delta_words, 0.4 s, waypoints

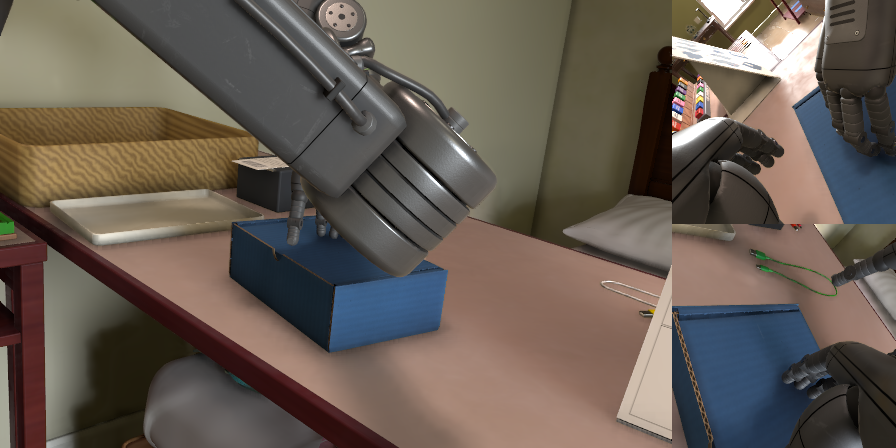R -7 233 786, -5 99 -13, 40 14 90, 81, tips 11 -8 104, 19 86 105, 4 91 105, -10 90 102, -23 87 86. L 60 185 894, 0 100 1, -67 0 74, 81, tips 13 11 103, 18 -89 104, 4 -89 106, -11 -90 102, -24 -88 86. Base. Camera 1124, 3 27 96, 100 -10 0

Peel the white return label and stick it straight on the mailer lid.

R left 7 up 43 near 6 tipaway 7 tipright 3t502498500i499503499m499498501r500499500l500501499 L left 87 up 22 away 54 tipnear 1 ccw 21t500500500i500500500m500500500r500500500l500500500 B500500500
